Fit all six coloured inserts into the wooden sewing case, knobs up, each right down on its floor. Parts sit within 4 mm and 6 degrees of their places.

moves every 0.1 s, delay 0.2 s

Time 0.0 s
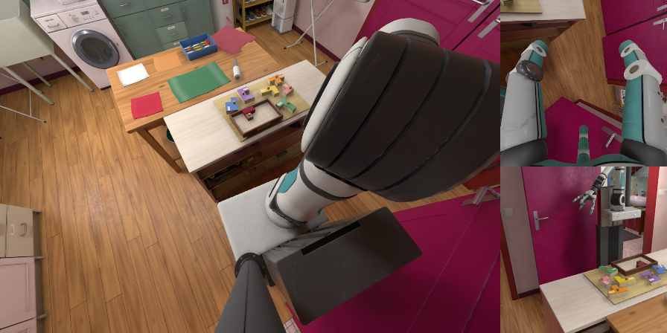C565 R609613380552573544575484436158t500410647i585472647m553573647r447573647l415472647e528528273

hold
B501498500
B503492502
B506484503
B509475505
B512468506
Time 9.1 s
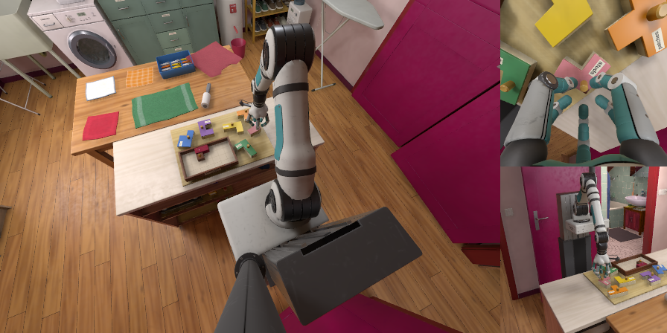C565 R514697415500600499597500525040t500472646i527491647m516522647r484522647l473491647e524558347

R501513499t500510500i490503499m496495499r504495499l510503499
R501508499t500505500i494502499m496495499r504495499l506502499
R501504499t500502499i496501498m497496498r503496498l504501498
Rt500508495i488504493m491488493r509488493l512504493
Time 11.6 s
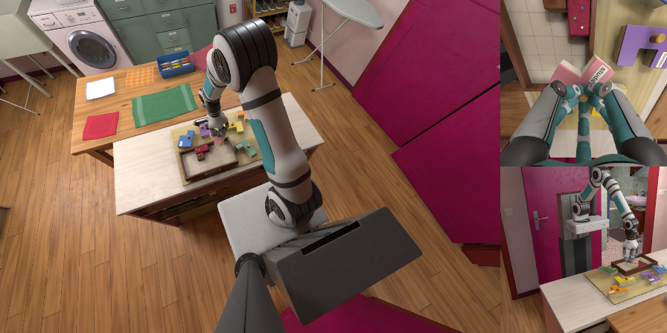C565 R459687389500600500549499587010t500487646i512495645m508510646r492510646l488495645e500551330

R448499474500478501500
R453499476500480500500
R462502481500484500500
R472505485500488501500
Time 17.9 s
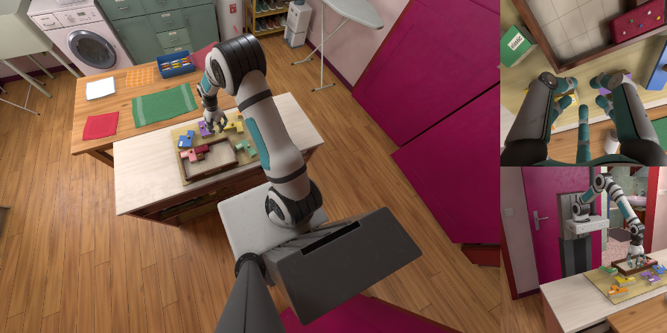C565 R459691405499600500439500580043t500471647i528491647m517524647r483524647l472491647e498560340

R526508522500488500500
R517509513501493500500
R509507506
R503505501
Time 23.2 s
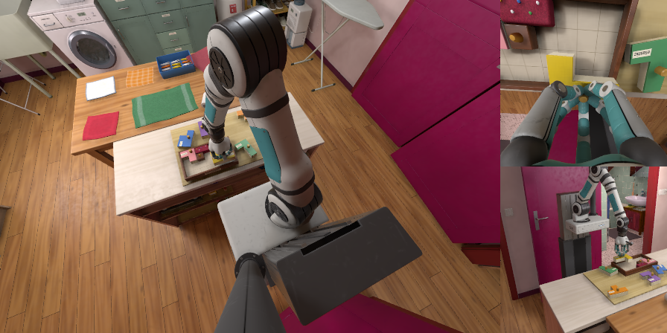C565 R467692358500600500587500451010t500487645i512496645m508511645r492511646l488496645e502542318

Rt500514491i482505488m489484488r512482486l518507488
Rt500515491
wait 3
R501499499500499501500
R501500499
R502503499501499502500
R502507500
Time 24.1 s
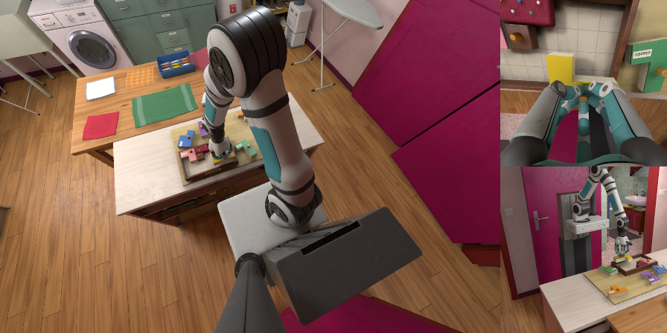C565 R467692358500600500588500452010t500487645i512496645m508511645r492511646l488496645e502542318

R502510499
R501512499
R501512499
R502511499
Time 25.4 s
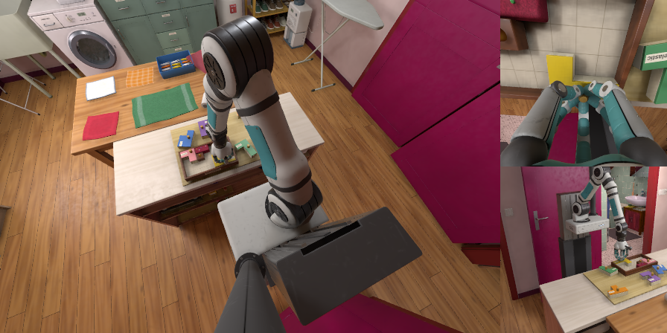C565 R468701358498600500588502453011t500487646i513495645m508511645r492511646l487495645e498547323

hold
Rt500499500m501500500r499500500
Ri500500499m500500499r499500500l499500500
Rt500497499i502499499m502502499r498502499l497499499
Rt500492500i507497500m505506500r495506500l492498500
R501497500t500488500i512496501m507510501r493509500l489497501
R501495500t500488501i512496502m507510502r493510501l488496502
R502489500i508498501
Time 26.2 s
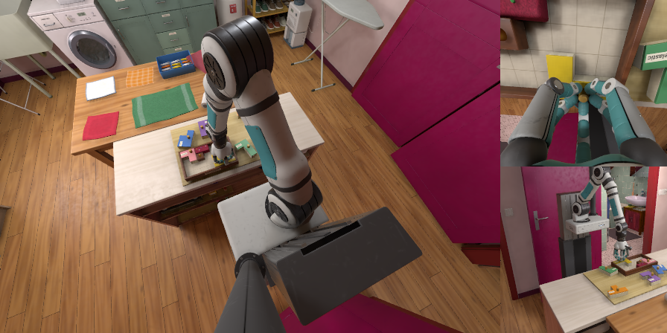C565 R468701358498600500588502453023t500480646i518494645m511515645r488515646l482494645e498547323

R503485500
R507484503
R514487509499501500500
R529492520499503499500
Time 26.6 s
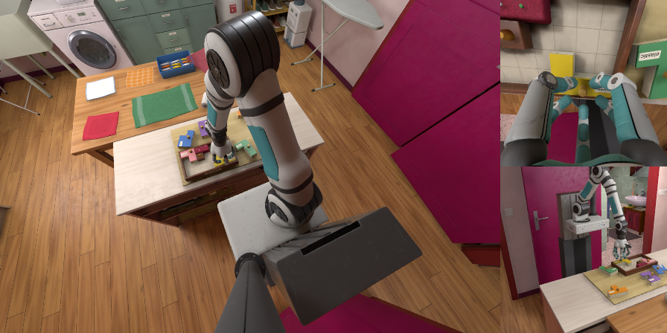C565 R468696358498600501588502453042t500470647i527491646m517523647r483524646l472491647e500544321

R543497530500504499500
R552500535500505499500
R553502535500505499500
R547503531501505499500
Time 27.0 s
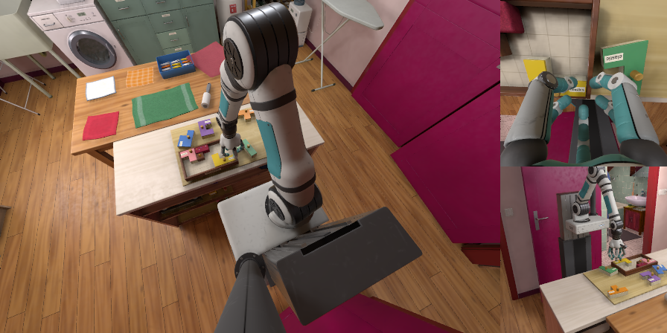C565 R482694368499600500586501449043t500470647i528491646m517524647r483524647l472490647e507543323

R538504525501504499500
R523504515
R509503506
hold
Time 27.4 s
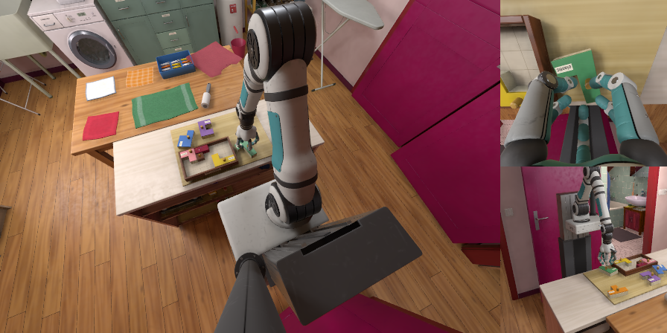C565 R500695380499600500582500443043t500470647i528491646m517524647r483524647l472490647e516544330

R500500499
hold
hold
hold
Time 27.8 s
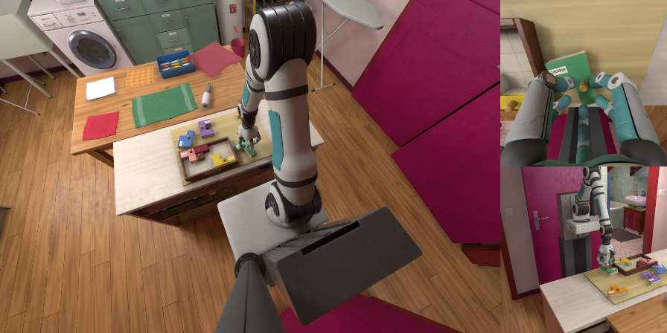C565 R501696380500600500582500443043t500470647i528491646m517524647r483524647l472490647e517545332

R501503499t500504500i497501500m498497500r502497500l504502500
R501507499t500507500i494502500m496494500r504494500l507503500
R501512500t500510500i491503500m494492500r506492500l510504500
R501514500t500511500i490503500m493491500r507491500l511504500
R501513499t500507500i494502500m498497499r504495500l504501499
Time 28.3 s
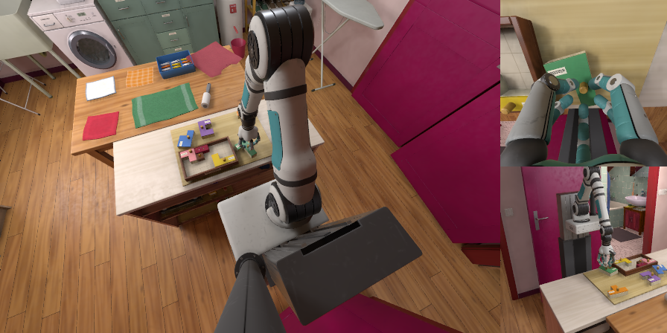C565 R501698380500600500582500443034t500475647i524492646m515520647r485521647l476492647e516546333

R501509499t500508496i488504494m492489493r508490494l513504493
Rt500501500i499500500m499498500r501498500l503501500
Rt500502501i498501501m499498501r501498501l503501501
R501499500t500505497i493503496m496494496r505493496l507502496
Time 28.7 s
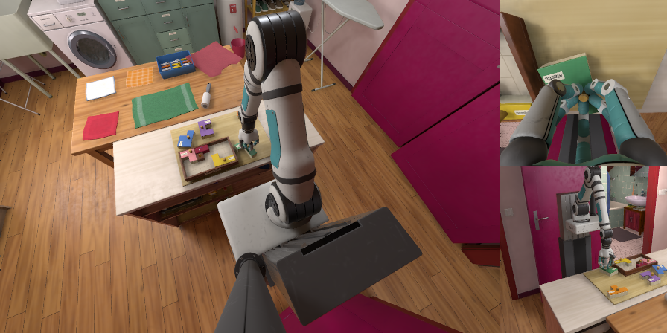C565 R501704380500600500582500443013t500485645i514495645m509512644r492512645l486496644e515550337

Rt500516489i478507484m487482484r514481483l522507483
Rt500519486i474508480m484479480r516478479l525508479
Rt500517489i478508484m486481484r514481483l522507483
R500497499t500519487i475509480m485479481r516478480l525508480
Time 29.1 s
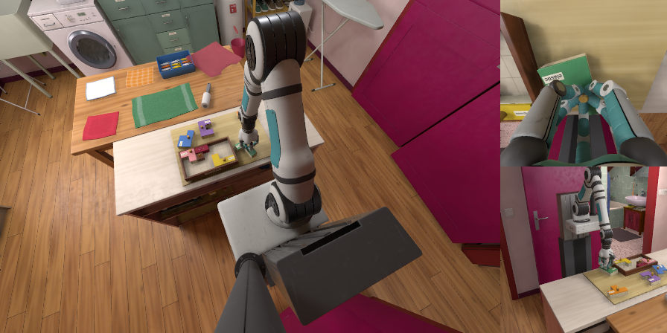C565 R501704380500600500582500443010t500487645i513495644m508511644r493510644l488496644e515550337

R500494499t500520486i473510478m484477478r517477478l527508478
R501486499t500521485i472510477m483477477r517476477l528508477
R501477499i471510476m483476477r517476476
R498470499500498500500t500522484i471510475m482475476r518475475l529508475
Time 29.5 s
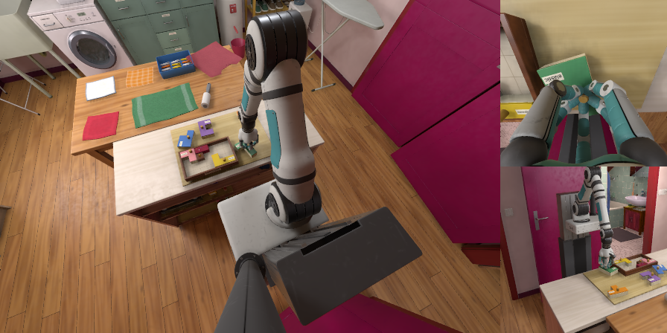C565 R501702380500600500582500443009t500487644i512495644m508510644r493510644l488497644e515549336

R495467497500494500500t500523483i470511474m482475475r518474474l530509474
R489470495500487500500
R481475492500480500500i470511473m482474474r519474473
R472483489499472500500
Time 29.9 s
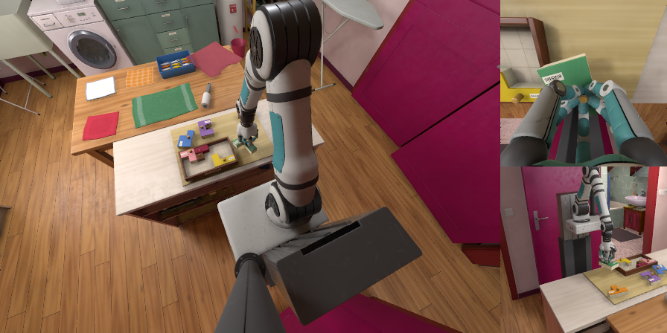C565 R499690380500600501586500448009t500487644i512496644m507510644r493510644l488497644e517543328

R465491486499464500500i469511473
R459497484500457500500
R455499482500453501500l531508473
R453500481499452501500
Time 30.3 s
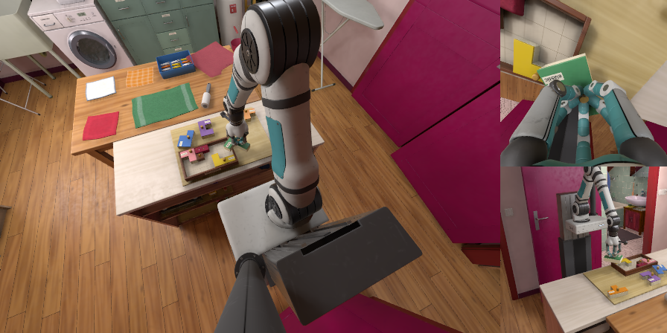C565 R486684375501600500600499492009t500487644i512496644m507510644r493510644l488497644e514539321

R453500480499451501500
R453499481500450501500
R453499481500450501500
R452499481500451501500
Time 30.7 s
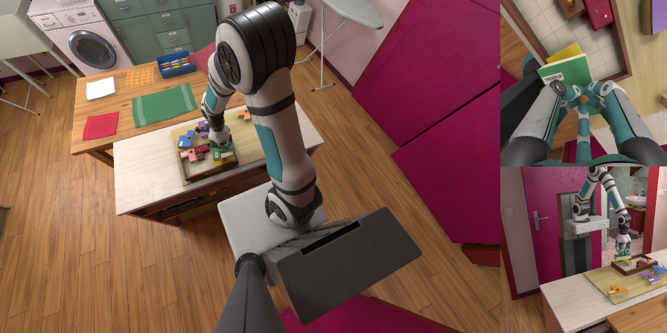C565 R465684367501600500580500560009t500487644i512496644m507510644r493510644l488497644e505541318

R452498481500451501500
R453499481499450500500
R454499482499451500500
R456499482499454501500
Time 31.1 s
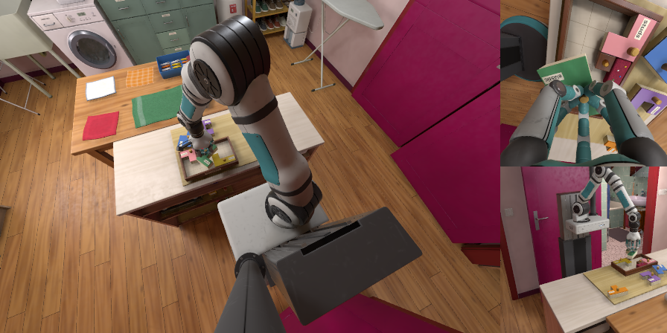C565 R444684359500600500520499598009t500487644i512496644m507510644r493510644l488497644e496544316

R459500483500457501500
R466503486500463501500
R474508489500471501500
R482511492500480501500
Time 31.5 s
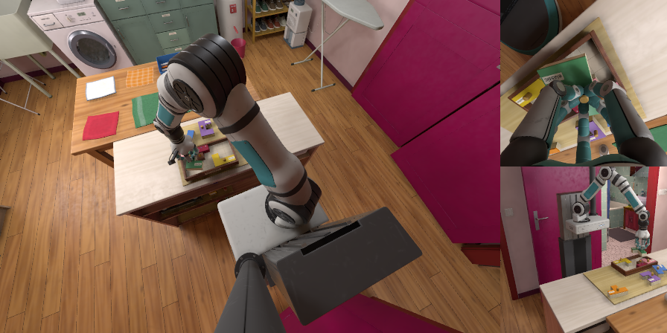C565 R426685352501600500455500589009t500487644i512496644m507510644r493510644l488497644e486548313

R489513495500488500500
R495511497500494500500
R499508499500497501500
R501503500
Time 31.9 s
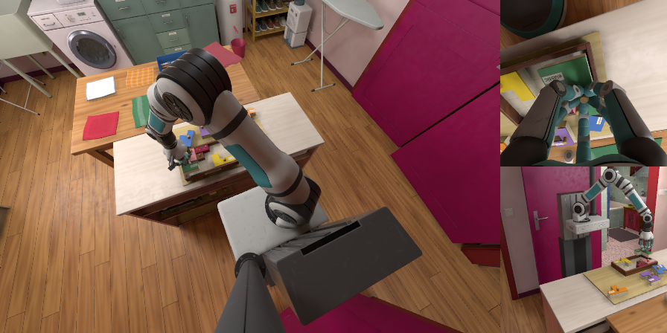C565 R418690349501600500433500574009t500487644i512496644m507510644r493510644l488497644e480553313

hold
hold
Rt500524482r518473473l531507474
hold
hold
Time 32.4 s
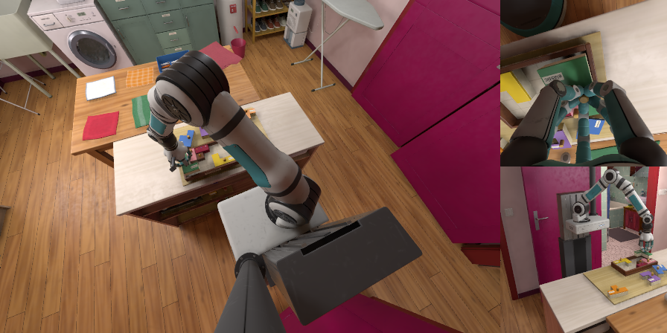C565 R418692349500600500432500573009t500487644i512496644m507510644r493510644l488497644e479555314

R501498499499501499500
R501499499
R501502500499501499500
R501504500499501499500
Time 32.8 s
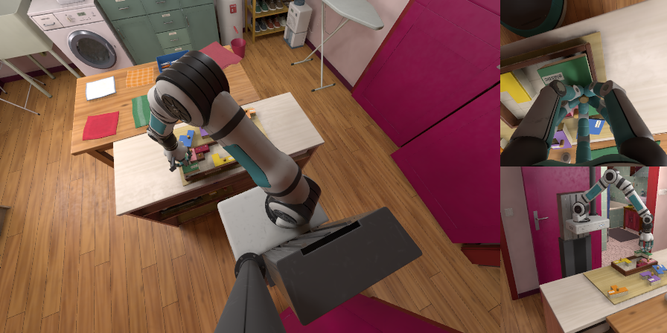C565 R418692349500600500432500574009t500487644i512496644m507510644r493510644l488496644e479555314

R501507499
R501509499
R501508499
R501505500
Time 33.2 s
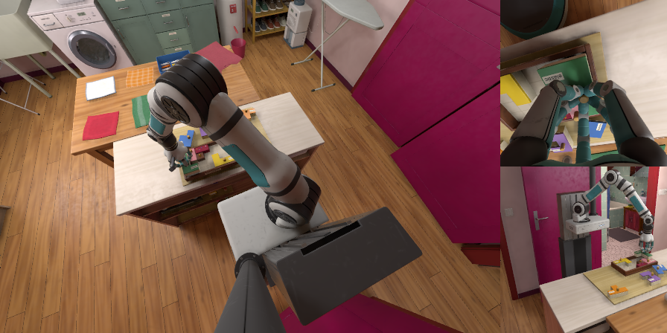C565 R418694349502600498433502575009t500487644i512496644m507510644r493510644l488496644e477557315

hold
hold
R502499499
hold
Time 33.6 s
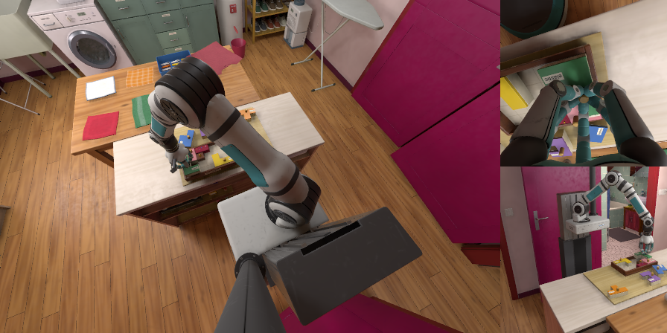C565 R418697349502600498433502574009t500487644i512496644m507510644r493510644l488496644e476558315

hold
R501501500
R501503499500501500500
R501507499
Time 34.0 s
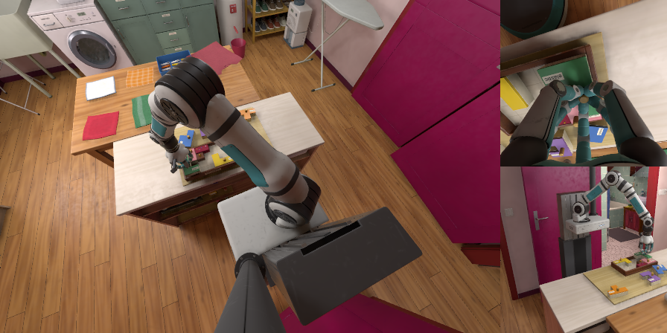C565 R418697349502600498433502574009t500487644i512496644m507510644r493510644l488496644e476558315

R501509499
R501508499m483473474
R501505499
hold
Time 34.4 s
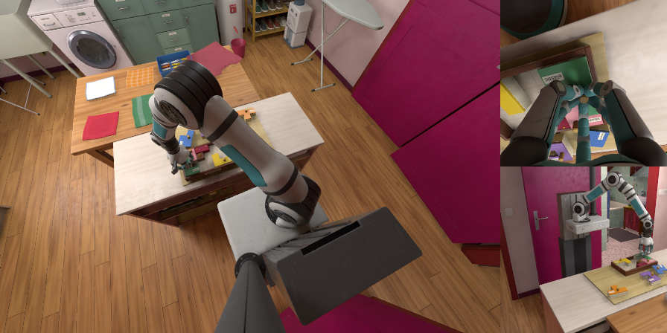C565 R418700349502600498434502575009t500487644i512496644m507510644r493510644l488496644e475560316

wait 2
Rt500519487i476510481m487479482r514479481l524506482
Rt500507496i491504495m495492495r505492495l509502495
Rt500499500i500500501m500500501r500500501l500500501
Ri501500500m500501500r500501500l499500500
Rt500500499m500500499r500500499l500500499
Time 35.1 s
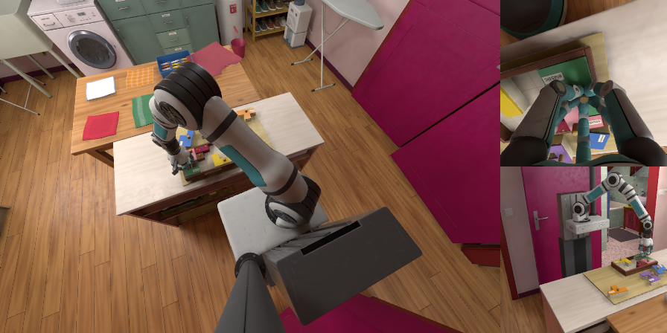C565 R418701349502600498434502575010t500487644i513495644m508510644r493510644l488496644e474561316

Rt500500499i500500499m500500499r500500499l500500499
Rt500498499i502499499m502502499r499502499l498499499
R501498500t500492500i508498500m505507500r495507500l492497500
R501496500t500486501i514496501m509512501r491513501l486495501
R501492500t500488502i512497502m507510502r492511502l488496502
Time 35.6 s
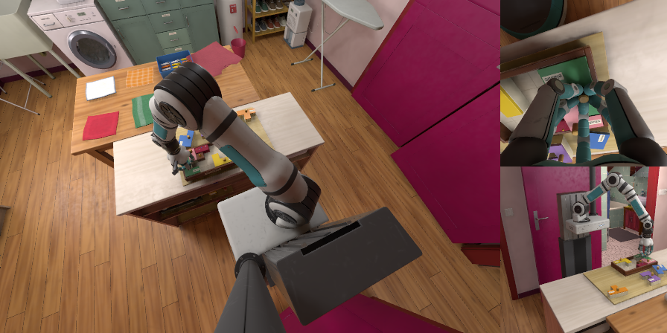C565 R418701349502600498434502575014t500484644i515494644m509512644r491512645l486496644e474561316

R501485501m505506502r495507502
R500479506t500498501
R498479522500498500500i501500501m501501501
R496482539500495501500
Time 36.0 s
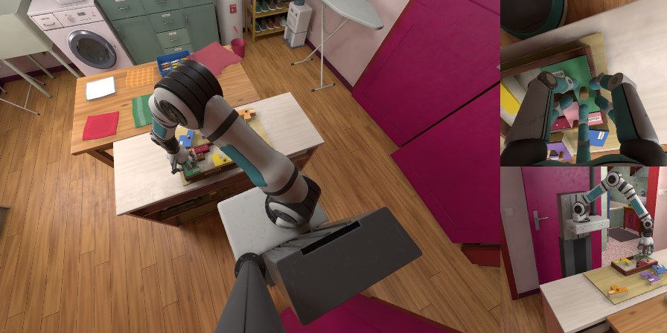C565 R418698349502600498434502575041t500471646i527491646m517523645r483523646l473491646e476559316

R495489554500493501500
R494496562501492501500
R494502565501491500500l499500501
R494505564501491501500
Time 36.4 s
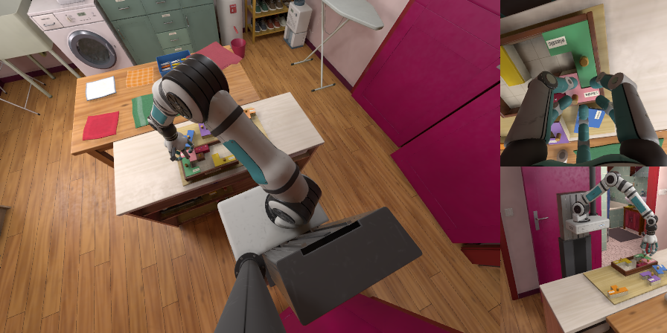C565 R416691364501600498429502571043t500471646i528491647m518524646r483524646l472491646e478560321

R495508554501493501500
R497509540501495501500
R499507522
R500504508
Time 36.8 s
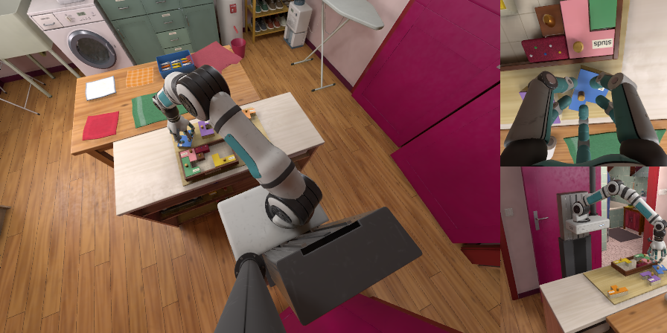C565 R413694390500600499421501562043t500471646i528491647m518524646r483524646l471491647e476574333

hold
R501500499
hold
hold
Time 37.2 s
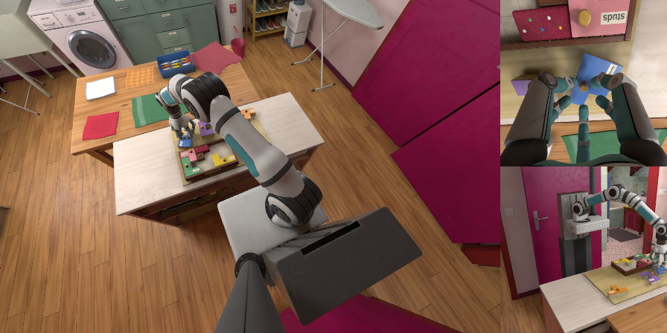C565 R413696396500600499420500560043t500471646i528491647m518524646r483524646l471491647e476580337

hold
R501502499t500501500i498500500m499499500r501499500l502500500
R501506499t500505500i495501500m497496500r503496500l506502500
R501511499t500508500i492502500m495494500r505493500l509503500
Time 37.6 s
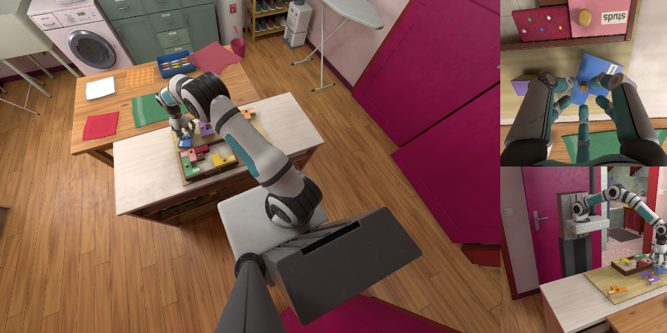C565 R413697396500600500420500560043t500471646i528491647m518524646r483524646l471491647e476580337

R502514499t500510500i490503500m494492500r506491500l511503500
R502512499t500511500i489504500m493491500r507491500l511503499
R501508500t500504500i495502500m496494500r503496500l506502499
R501504500t500505500i494502500m497496500r503495500l505502500
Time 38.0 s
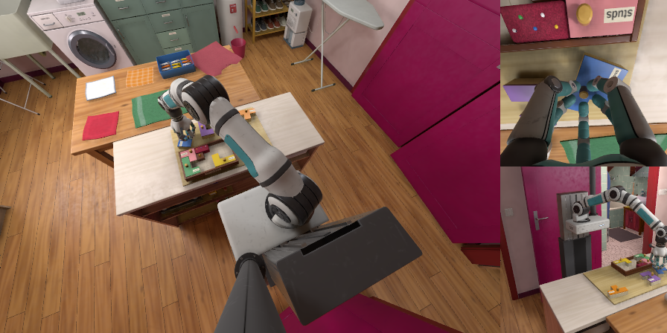C565 R413702396500600500420500560026t500480646i520493647m513517647r488517647l480494647e475582337

Rt500502499i496502498m498497498r502496498l504501498
Rt500510495i486505492m492489492r509488492l513504492
Rt500515491i479507485m487483486r513483486l521507486
Rt500513492i481506487m489485488r512485488l518506488
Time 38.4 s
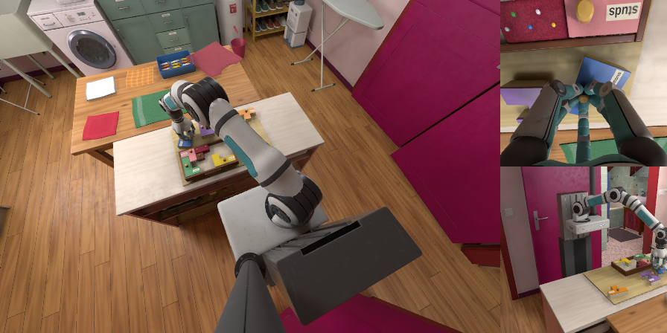C565 R413704396500600500420500560014t500485646i514496647m509512646r491512646l486496646e474584338

Rt500513492i480506486m488484488r512484487l519506487
Rt500514492i479506486m488483487r512483487l520506487
R502497499t500514491i478507485m487482486r513482486l521506486
Rt500515491
Ri478507484r513482485l521507485
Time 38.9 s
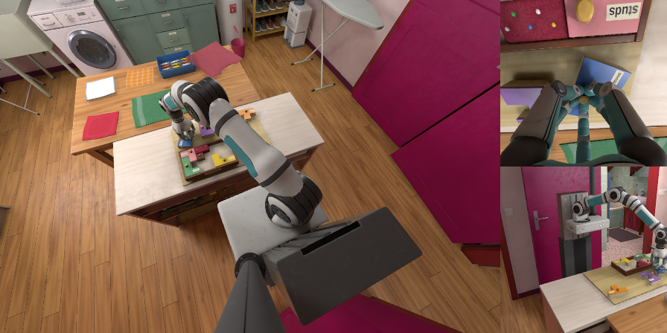C565 R413704396500600500420500560010t500487645i513496645m508511645r492510645l488496645e474584338

R501499500500499500500
Ri477507484m487482485r514482485l522507485
R501497499
R501493499l521506485
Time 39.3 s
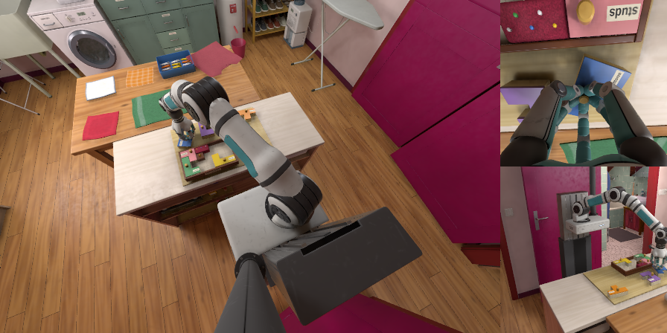C565 R413703396500600500420500560010t500487645i512496645m508511645r492510645l488496645e474584338

R501486499i478507485m487482486
R502478499
R504471497500496500500
R506467493500490500500
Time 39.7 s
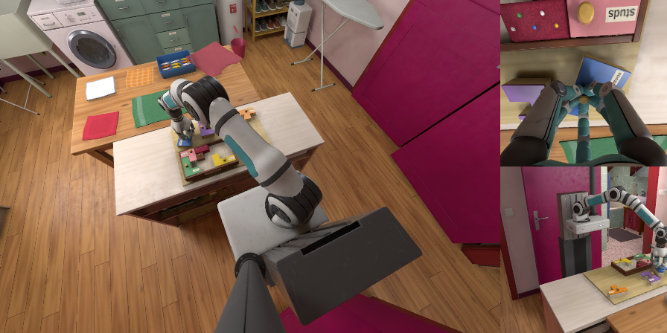C565 R413701396500600500420500559010t500487645i512496645m508511645r492510645l488496645e475582337

R509469485500480500500r513483486l521506486
R513473478500470500500
R517480472500462500500
R520488469500456500500
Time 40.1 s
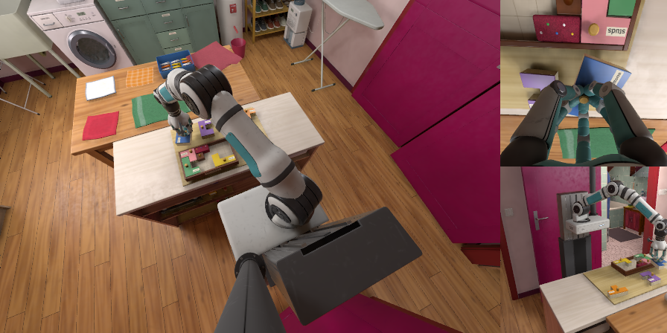C565 R415689393500600500411500546010t500487645i513496646m508511645r493510645l488496645e478572333

R522495467500453500500
R522498466499453500500
R521499466499452500500
R521499466500452500500m488483486l520506486
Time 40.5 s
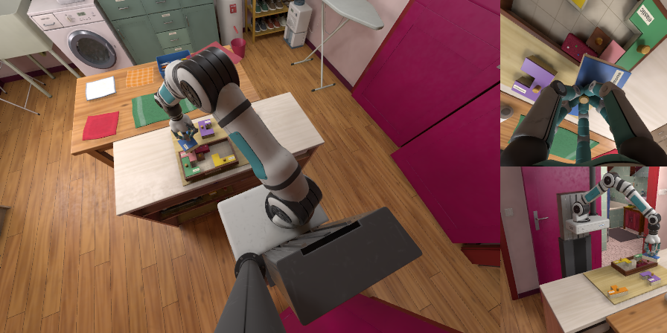C565 R422684381500600501401500486010t500487645i513496646m508511645r492510645l488496645e483559326

R521500467500453499500
R520500468500455499500
R517504472500461500500
R514508479499470500500
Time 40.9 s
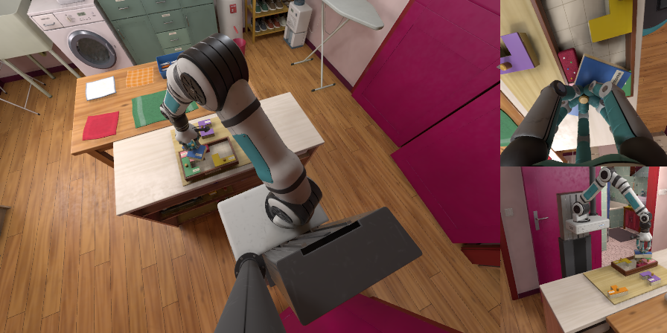C565 R431684366500600500433500426010t500487645i512496646m508511645r492510645l488496645e488551319

R510511486499480500500
R505513492500490500500
R503511496500496500500
R502507499
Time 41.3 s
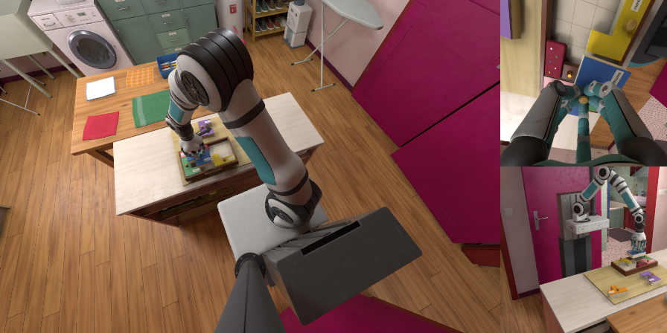C565 R436687357500600500473500404010t500487645i512496646m508511645r492510645l488496645e489548316

R502503500
hold
hold
hold
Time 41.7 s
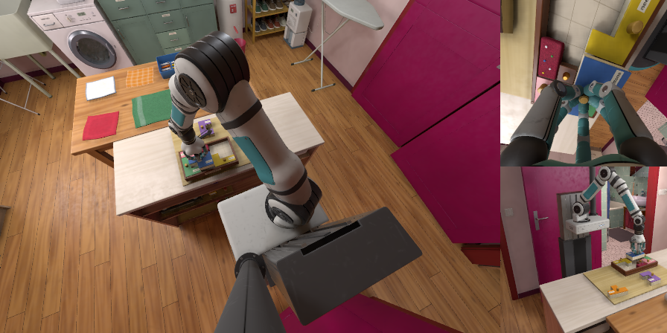C565 R437691356500600500477500403010t500487645i512496646m508511645r492510645l488496645e488549317

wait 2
R501498499500500499500
R500499499
R500502499500500499500
R501505499500499499500
R501508499
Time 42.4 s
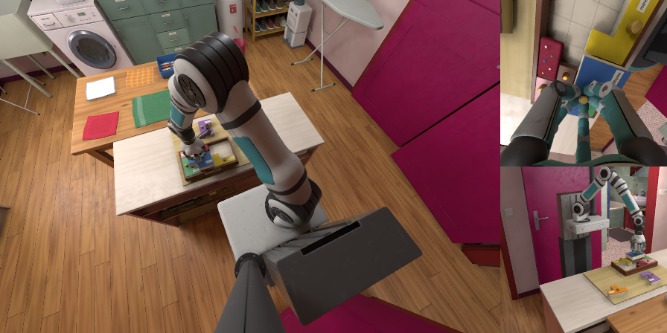C565 R436691356501600500476500403010t500487645i512496646m508511645r492510645l488496645e487549317

R501510499
R501509500
R501506500
hold
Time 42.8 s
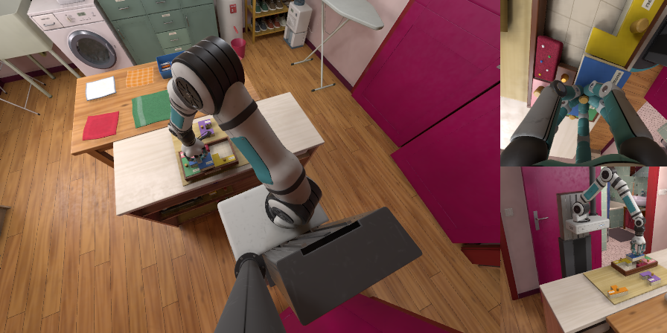C565 R436695356502600500477500403010t500487645i512496646m508511645r492510645l488496645e485552318

hold
hold
R502501499l520505487
R502504499
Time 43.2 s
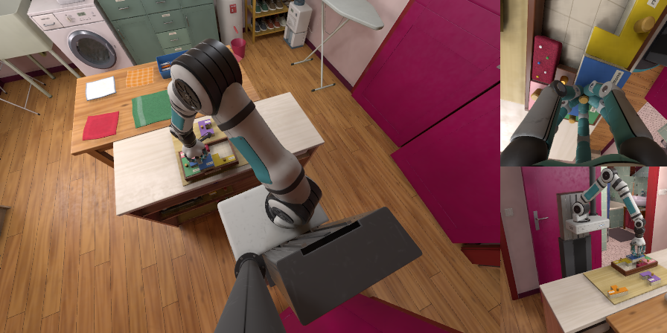C565 R436697356502600500477500403010t500487645i512496646m508511645r492510645l488496645e484553319

R502508499500501500500
R501509499
R501508500
R501505500501500500500
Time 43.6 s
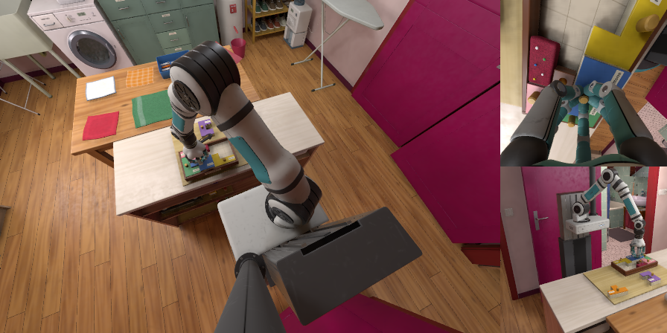C565 R437700356502600500476500403010t500487645i512496646m508511645r492510645l488496645e484554319

R502502500
hold
hold
R501499499
